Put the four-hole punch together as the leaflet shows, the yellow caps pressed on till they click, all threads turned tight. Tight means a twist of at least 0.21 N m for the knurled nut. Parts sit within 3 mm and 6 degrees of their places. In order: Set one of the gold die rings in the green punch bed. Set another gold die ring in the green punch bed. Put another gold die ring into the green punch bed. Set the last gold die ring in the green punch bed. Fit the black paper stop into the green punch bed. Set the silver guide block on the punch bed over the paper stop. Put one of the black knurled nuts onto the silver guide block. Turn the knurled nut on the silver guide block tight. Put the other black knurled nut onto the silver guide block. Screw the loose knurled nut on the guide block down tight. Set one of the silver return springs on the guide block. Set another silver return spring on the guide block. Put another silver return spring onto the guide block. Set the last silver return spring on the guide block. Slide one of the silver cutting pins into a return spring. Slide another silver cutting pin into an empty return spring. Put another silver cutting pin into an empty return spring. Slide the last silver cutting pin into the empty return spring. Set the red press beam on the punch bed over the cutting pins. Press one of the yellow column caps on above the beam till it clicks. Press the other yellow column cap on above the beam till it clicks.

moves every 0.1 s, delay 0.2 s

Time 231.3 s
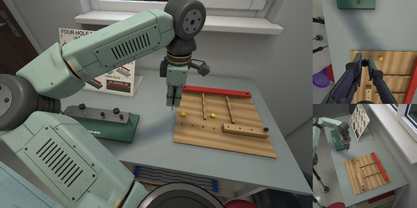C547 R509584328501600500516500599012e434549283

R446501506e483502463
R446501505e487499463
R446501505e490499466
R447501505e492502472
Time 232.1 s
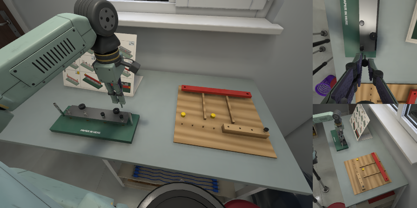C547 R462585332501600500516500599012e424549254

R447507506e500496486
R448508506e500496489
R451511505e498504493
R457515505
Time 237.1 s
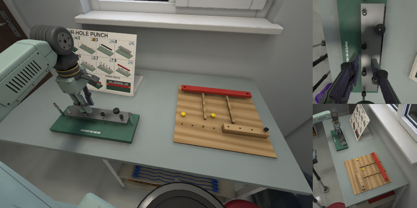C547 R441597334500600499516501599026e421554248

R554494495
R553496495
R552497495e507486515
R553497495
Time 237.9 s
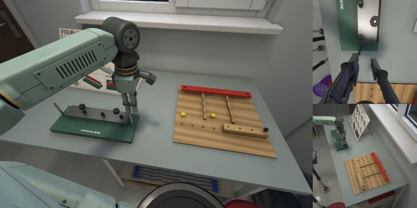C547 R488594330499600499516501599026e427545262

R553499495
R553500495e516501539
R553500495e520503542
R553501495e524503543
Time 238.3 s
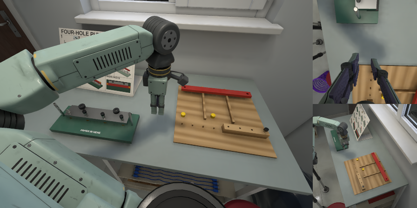C547 R508593328499600499515501599026e434543278

R553500495501500500500e528503543
R553500495e533500541
R554501495e537504542
R552501495e539503538
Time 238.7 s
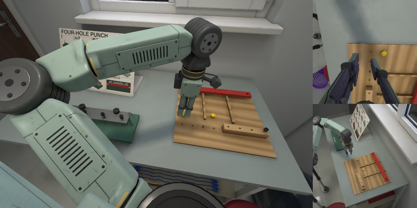C547 R532593325499600500516500599026e447543297

R552501495
R552501495e544500530
R552502495e546508530
R553504495e548504525
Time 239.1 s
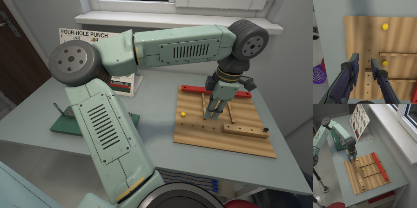C547 R555594323499600500516501599026e466544313

R554504495
R554504495
R552505495e549507514
R552507495e551518515
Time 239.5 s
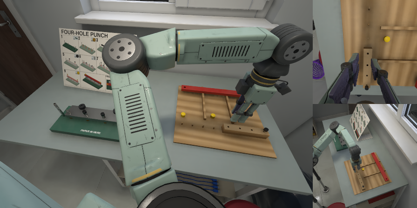C547 R578596320499600499516501599026e489543321

R551510496
R547514496
R541517497
R526518499
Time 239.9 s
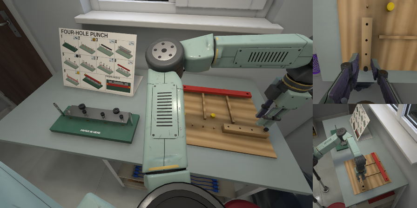C547 R600600318499600499515501599026e511549326

R511516500
R502509501
hold
hold
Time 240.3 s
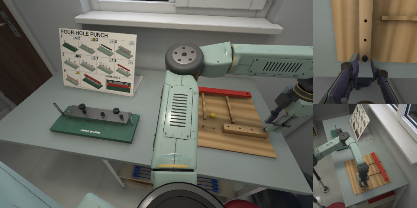C547 R608606317499600500516501599026e518551326

hold
hold
R500508500
R500514500500500499500
R500514500
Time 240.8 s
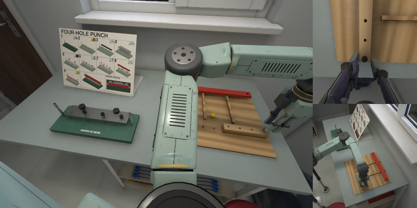C547 R607607317500600500516500599026e518552326

R500509500
hold
hold
R500500500500500500481
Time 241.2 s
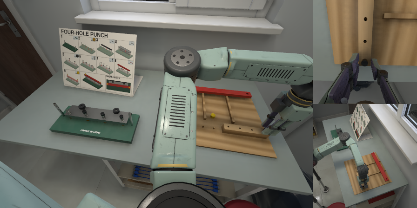C547 R607612317500600500516500599026e517554327

hold
hold
hold
hold
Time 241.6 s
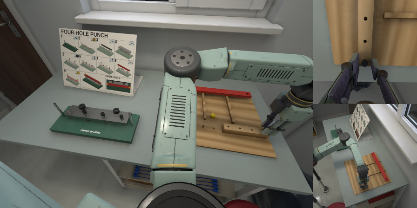C547 R608612317500600500516500599020e517554327

hold
hold
hold
hold
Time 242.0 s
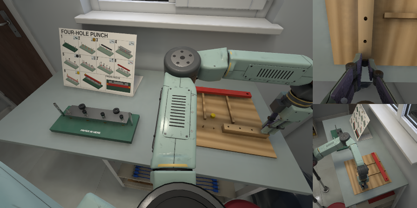C547 R608612317500600500516500599012e517554327

hold
R500492500
R500483500
R499476500
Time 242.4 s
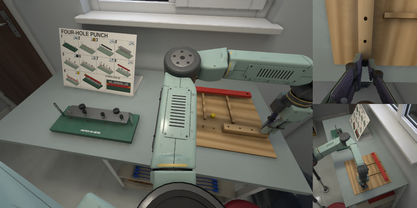C547 R607611317500600500516500599012e517554327

R496474500
R485470501
R471469503
R460473504
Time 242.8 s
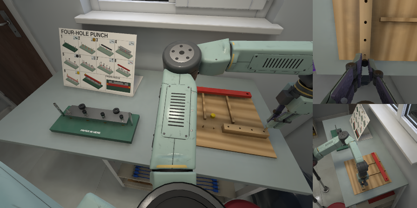C547 R604599318500600500516500599012e515548325

R454480505
R450485506
R449488506
R448491505
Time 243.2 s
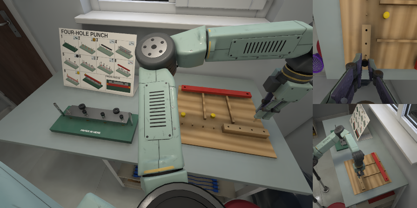C547 R585589320501600500515500599012e496544323

R447493505
R448495505
R448496506
R447496506
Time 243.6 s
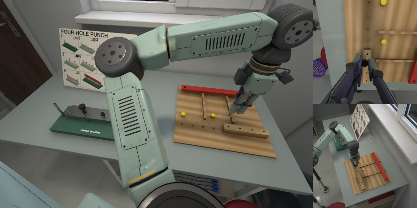C547 R563586322501600500516500599012e474546318

R447497506e455504474
R448498506e456499468
R447498506e458501466
R448499505e461498462
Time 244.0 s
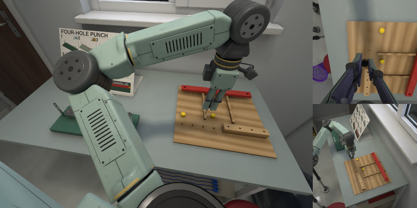C547 R539584325501600500515500599012e454549306

R447499506500500501500e463498459
R448499506e469495457
R448500506e473500460
R448500505e476500460
